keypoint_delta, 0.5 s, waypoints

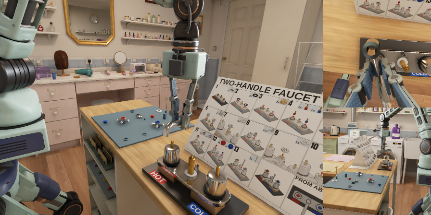R 58 190 479, 0 100 2, 85 1 -52, 17. Base. Camera 362, 1 31 95, 100 -3 0

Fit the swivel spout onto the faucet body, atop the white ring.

R502512408512500496487499491 B500500500
